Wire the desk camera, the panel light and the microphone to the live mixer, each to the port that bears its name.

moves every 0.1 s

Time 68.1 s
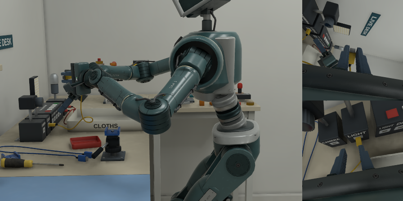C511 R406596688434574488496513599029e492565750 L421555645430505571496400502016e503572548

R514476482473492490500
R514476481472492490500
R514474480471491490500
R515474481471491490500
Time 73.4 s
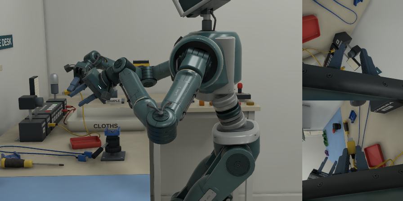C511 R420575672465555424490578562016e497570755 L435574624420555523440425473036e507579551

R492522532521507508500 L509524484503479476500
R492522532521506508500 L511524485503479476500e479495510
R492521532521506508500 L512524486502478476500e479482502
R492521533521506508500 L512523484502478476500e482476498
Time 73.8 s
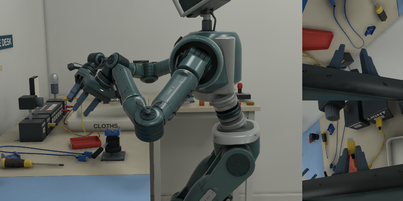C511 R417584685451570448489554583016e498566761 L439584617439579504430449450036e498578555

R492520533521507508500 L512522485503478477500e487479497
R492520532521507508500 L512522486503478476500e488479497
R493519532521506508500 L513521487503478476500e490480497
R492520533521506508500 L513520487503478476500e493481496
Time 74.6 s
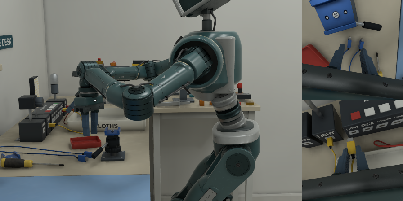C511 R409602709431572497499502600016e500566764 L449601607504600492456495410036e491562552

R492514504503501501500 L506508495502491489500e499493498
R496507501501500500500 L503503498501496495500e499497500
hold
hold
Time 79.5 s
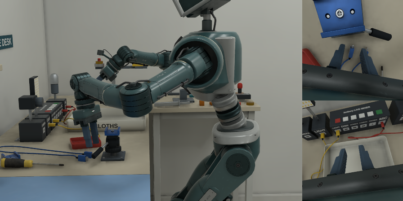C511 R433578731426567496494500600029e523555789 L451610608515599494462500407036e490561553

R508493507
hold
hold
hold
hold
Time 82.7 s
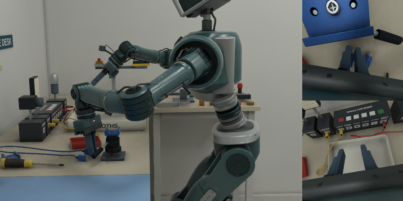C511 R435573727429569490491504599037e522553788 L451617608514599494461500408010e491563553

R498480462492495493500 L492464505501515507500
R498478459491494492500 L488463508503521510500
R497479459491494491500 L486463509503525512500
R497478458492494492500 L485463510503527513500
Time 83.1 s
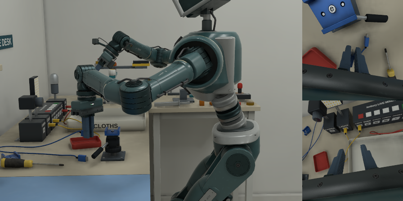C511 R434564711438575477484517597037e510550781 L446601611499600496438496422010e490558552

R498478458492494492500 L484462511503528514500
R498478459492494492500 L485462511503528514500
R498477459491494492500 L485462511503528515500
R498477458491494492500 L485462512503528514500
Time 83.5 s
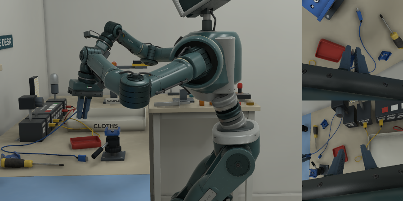C511 R433555694450578463478531593037e499546770 L440586615478598505414483452010e489553551

R498477458491494492500 L485461512503528514500
R498477459492494492500 L486461512504528514500
R498478459492495492500 L487462512504529514500
R498477459491495492500 L487462512503528514500
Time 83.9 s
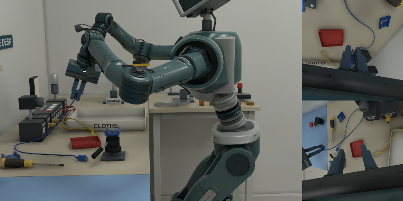C511 R433546677463578450475544586037e491541757 L434570621465591521406467488010e490550550

R498477459491494492500 L487460513503528515500
R499476459491494492500 L487461514503528515500
R499476459492494492500 L488461513503528514500
R498477459492494492500 L489462512503528514500
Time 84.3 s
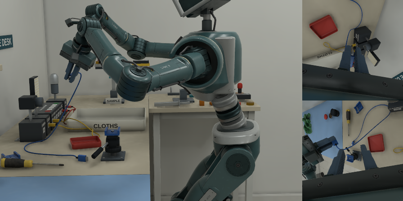C511 R432536659478575438475557578037e486536742 L429554626459582541418448522010e488548551

R499479460492495493500 L490464512503526513500
R500484462492496494500 L492471510503522511500
R502495465494497495500 L494480507502515508500
R504505470496498497500 L497488503501508505500
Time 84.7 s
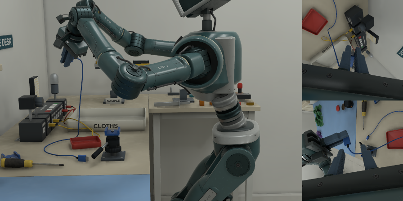C511 R432529643489570429476567570037e484531727 L426541630463574556437435543010e485547554

R505511479498499499500 L499495502
R504510488 L500499501500501500500
R502507494
L500501500500500500500
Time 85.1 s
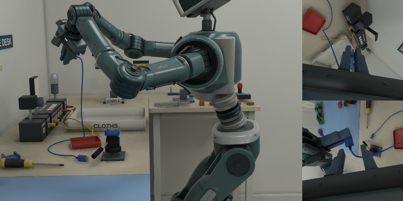C511 R434533637491568428476569568037e483534724 L425540631463573558440434545010e484547555

hold
L500500500
hold
R499501498500499500497
R497502494499497500500
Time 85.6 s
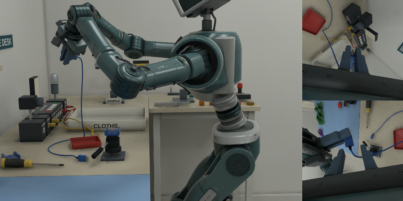C511 R434533637491568428476569568034e483534724 L425540631463573558440434545010e484547555

R496504489499496500500
R495507486499497500500
R495508486499498500500
R496507490
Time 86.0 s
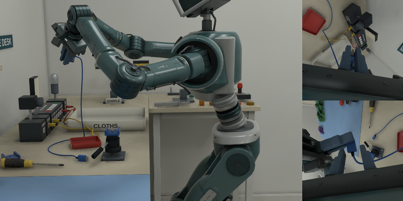C511 R432536632494567426473570566034e483534718 L425540631463573558440434545010e484547555

R498505494
R499502497
hold
hold
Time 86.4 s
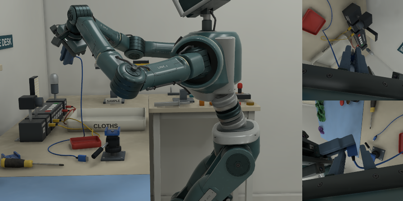C511 R431537630494567426473570566034e483534716 L425540631463573558440434545010e484547555

hold
R500500501500500500466
hold
hold
hold
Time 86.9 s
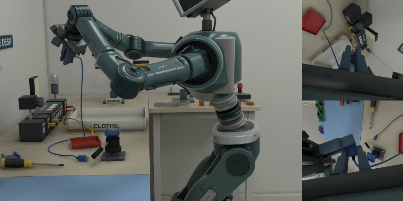C511 R431537630494567426472570566020e483534717 L425540631463573558440434545010e484547555

hold
hold
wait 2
L500499499500500500526
L501497497
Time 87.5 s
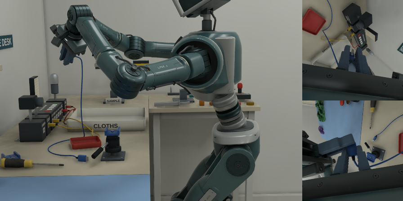C511 R431537630494567426473570566020e483534717 L425540630463573558440434545018e484547555

L505491493
L508486489
L510486484500497498500e509490491
L511491481500493496500
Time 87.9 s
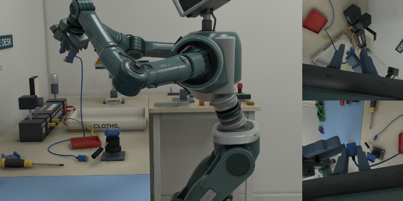C511 R431537630494567426473570566020e483534717 L428535625463574557437435543036e486544552

L510505482499486493500
L508520484498480490500
L507531486498475487500
L507534486498473486500
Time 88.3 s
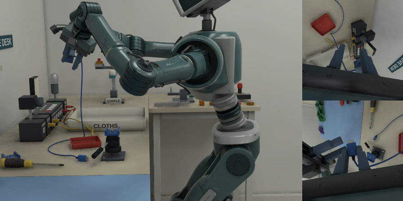C511 R431537630494567426473570566020e483534717 L432543619459581543418447522036e492544548

L507536486498472486500
L507537486498472486500
L508536487498472486500
L509536486498472486500
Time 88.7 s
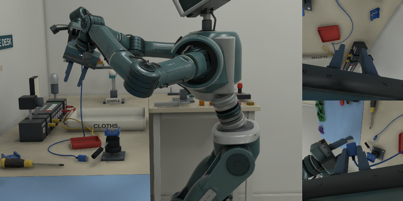C511 R431537630494567426473570566020e483534717 L435558613463590524407465488036e494545546

L509536486498472486500
L509536486498472486500
L509535487498472486500
L510536488498472486500
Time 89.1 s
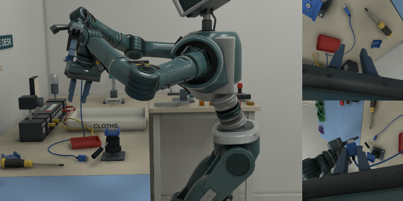C511 R431537630494567426473570566020e483534717 L439573607475596508414482452036e495547546

L510536488498472486500
L510535488498472487500
L511535488498472486500
L510535488498472486500
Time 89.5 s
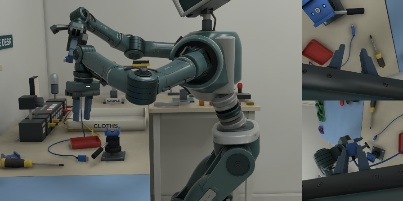C511 R431537630494567426472570566020e483534717 L443588602494600498438495422036e494551547

R504500501 L510535489498474487500
R509500504 L509535491498477489500
R520500510501500500500 L507535494499483492500
R530501514 L504534496500489495500
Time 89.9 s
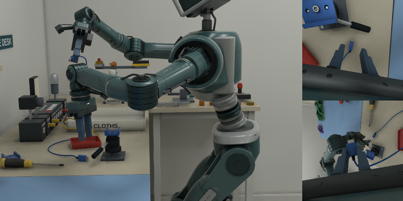C511 R437537633494568427472570566020e483536721 L446603599509600496464500407036e495555548

R530501514501500500500 L502526498
R523501511 L500518499
R513501506 L500509500
hold
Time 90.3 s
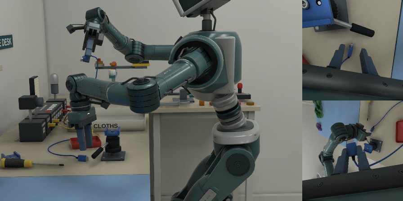C511 R445538637494568427472569567020e483539730 L447609598510599497466500406036e495557547

hold
hold
hold
L500505500
L500511501499499500500
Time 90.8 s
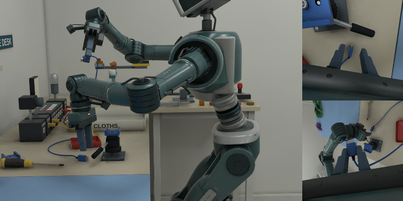C511 R445538636494568427472569567020e483540730 L447611598510599497466500406036e496557547

L500518502
L500520502500499500500
L500519501
L500516500
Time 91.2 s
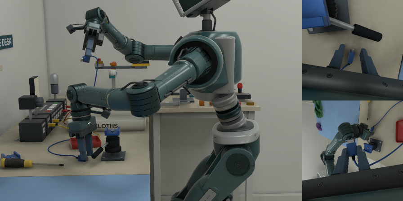C511 R445538636494568427472569567020e483540730 L447619599510599497467500406036e495560548

L500512500
L500508500
L500504500
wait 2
L500502500500500500464
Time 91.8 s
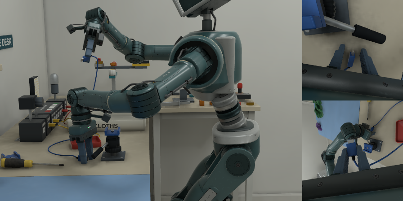C511 R445537636494568427472569567020e483540730 L447621599510599497467500406036e495561549

hold
hold
hold
hold
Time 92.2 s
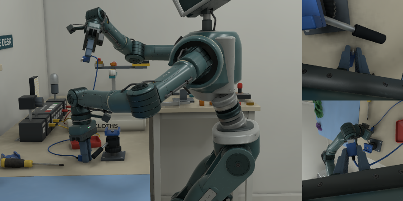C511 R445538637494568427472569567020e483540730 L447621599510599497467500406010e495561549

hold
L500501500
R499501500 L500496500
R498502501501501501500 L500489500
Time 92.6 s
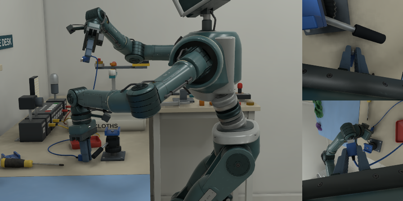C511 R445538636494568427472569567020e483540730 L447620599510599497467500406010e495560549

R497505502502502502500 L500477500499504501500
R496506504503502502500 L499467500498508502500
R496508504503502502500 L497459500497515505500
R495508504503502502500 L496455501496522507500
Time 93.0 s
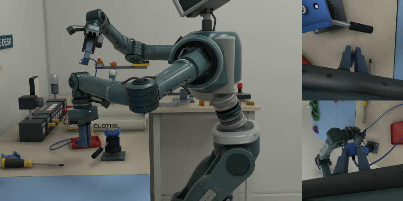C511 R443541638490571430473565570020e483540731 L446606599504600492452495412010e495557548

R495509504502502503500 L496454501495527508500e497482498
R495509505503502503500 L495454502495529508500e498482497
R495509505503502502500 L495453502495530509500e500486497
R495508505503502502500 L495453502495529509500
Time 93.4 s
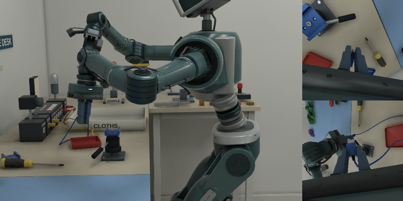C511 R441544640486573433472562573020e484540733 L444589600489599488425483436010e494550547

R491510508504503503500 L495453502494529509500
R486513513506505505500 L494453503494530509500
R474517523509507508500 L493454505494530510500
R463522533512509510500 L492458507495530509500
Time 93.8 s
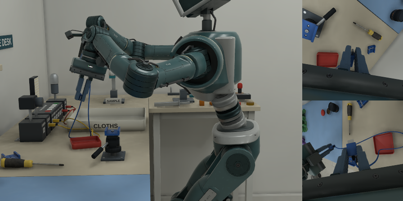C511 R433550647474578443474551582020e484540735 L441567601468594489408466479010e494545547

R457529539514511512500 L488468512495529509500
R458536539516513513500 L482478518495529509500
R466546533516513513500 L478489524495528509500
R474555525516512513500 L476495526495527509500
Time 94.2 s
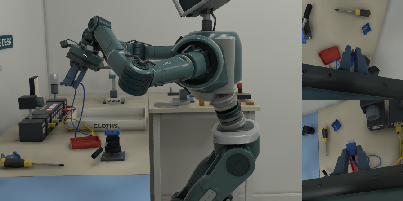C511 R417567662451581467482528594020e485541740 L434559609454589499413455519010e490544549

R482562518516512513500 L480500523496523508500
R486564514515512513500 L485500517497519506500
R487562511513510512500 L490500512497514505500
R485557510511509510500 L492501509498511504500
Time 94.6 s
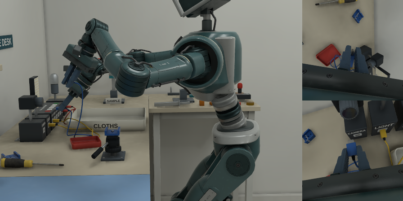C511 R411593667434575492495506600020e485550737 L428559616447585507425449542010e488545551

R482549507508506506500 L494501507498509503500
R480539504504503503500 L495501505499508502500
R482530501 L497500504499506502500
R486524500 L498500503500504502500
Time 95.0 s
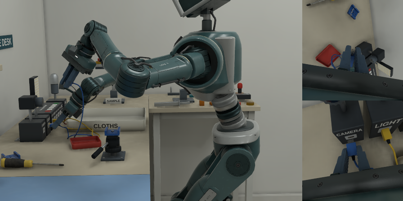C511 R403609669431573499499500600020e485558730 L426559618446583512431448551010e488546551

R492516500 L499500502500502501500
R497509500
hold
R500501500
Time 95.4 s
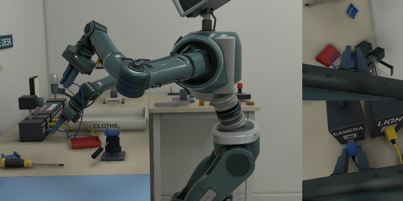C511 R402612668431572499499501600020e486560727 L426559619445583512432448552010e488546551

R500500500501500500500
hold
hold
R498500500
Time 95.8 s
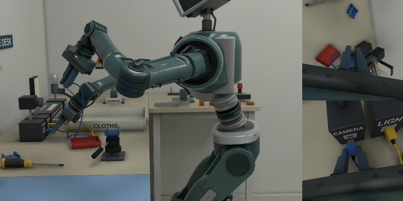C511 R402612669431573500499500600020e486560727 L426559619445583512432448551010e488546551

R496500500
R495500500
R494500501
R493500501
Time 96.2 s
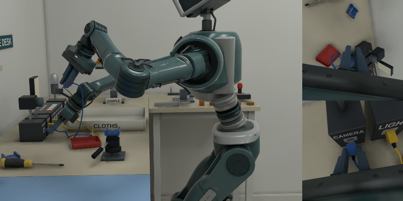C511 R400613669431573500499500600020e486560726 L426559619445583512432448551010e488546551

R492499500
R491498500
R488498500
R486497500
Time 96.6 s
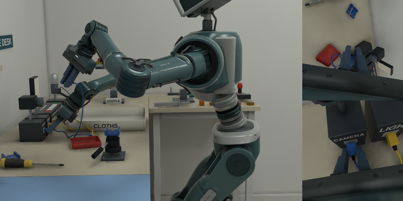C511 R398612669433574500500500600020e486560723 L427559619445583512432447551010e488546551

R485497501
R485496501
R488496501
R490497500
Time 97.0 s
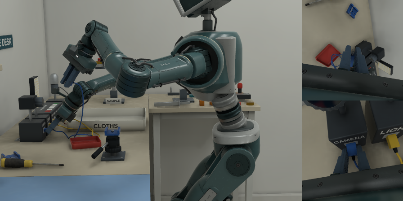C511 R397612669433575500499500600020e485560722 L427559619445583512432447551010e488546551

R493498500
R497499500
R501500500
R501500500
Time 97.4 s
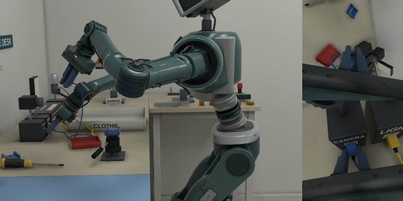C511 R397613669431573500499500600020e485560723 L426559619445583512432448551010e488546551

R501500500
hold
hold
R501500500500500500513
hold
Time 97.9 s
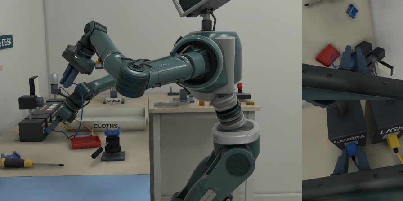C511 R397613669431572499499500600024e485560724 L426559619445583512432448551010e488546551

hold
hold
R501498500
R502493500
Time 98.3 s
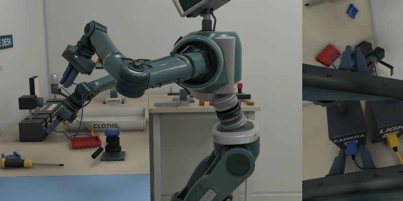C511 R398612668431572499499500600033e485560724 L426559619445583512432448551010e488546551

R506486500
R510478500
R514472498498499499500
R517469495496496498500
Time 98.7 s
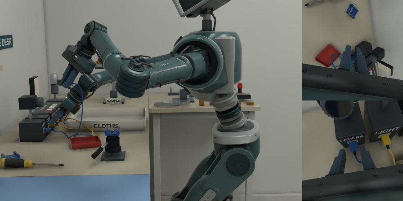C511 R402602668432573497498502600033e485556729 L426559619445583512432447551010e488546551

R518470489491492496500
R517470483486487494500
R516470478482483492500
R516469475480480491500
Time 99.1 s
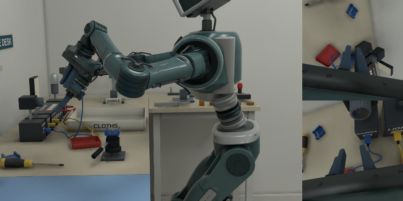C511 R410589661442575469479523595033e486553738 L426559619445583512432447551010e488546551

R516468474479480491500
R516467474478480491500
R517467474478479491500
R517467475478479491500
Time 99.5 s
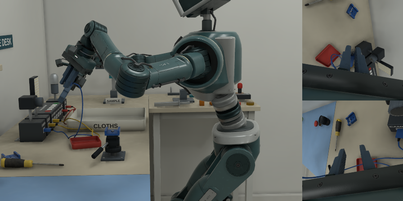C511 R417575650466566433459554574033e487555741 L426559619445583512432448551010e488546551

R518466475478479490500
R519466476479479490500
R519467476479480491500
R519469476480481492500
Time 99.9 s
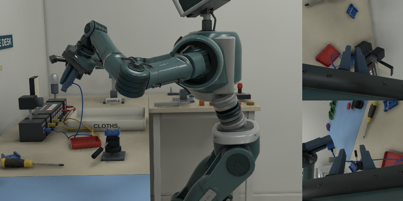C511 R424561641496544410451578540033e486558733 L426559619445583512432448551010e488546551

R518478475484485493500
R517489474489490495500
R514499476494494498500
R509504482
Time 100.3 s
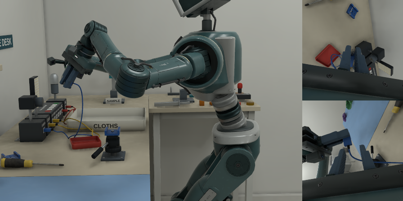C511 R430557632511531405451584522033e485559723 L426559619445583512432448551010e488546551

R505504490
R502503496
hold
R500501500
hold
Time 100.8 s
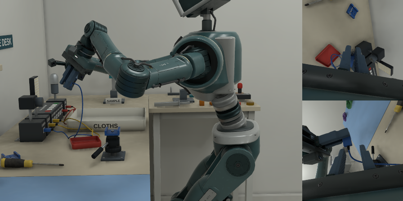C511 R431558629511531405451584522033e486560722 L426559619445583512432448551010e488546551

R500499497500499499503
R500497492500497499500
R501497486500496500500
R501498482501496500500
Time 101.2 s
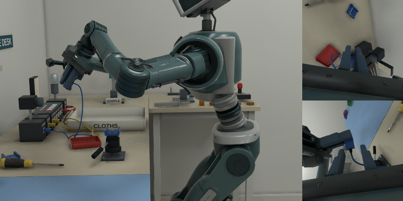C511 R432557625515531406451585520036e485558718 L426559619445583512432448551010e488546551

R501499483501497500500
R500500487
R499502493
R499501497
